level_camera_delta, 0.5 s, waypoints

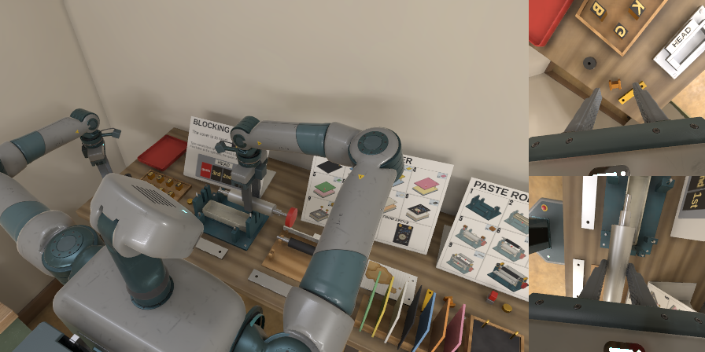R -53 811 747, 0 100 -1, 46 1 89, 39. L -604 925 985, 0 100 0, 35 0 -94, 63. Base. Camera 992, -1 68 73, 100 2 0

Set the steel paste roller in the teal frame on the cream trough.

R413525577501500500490 L500501500500500500500 B500500500
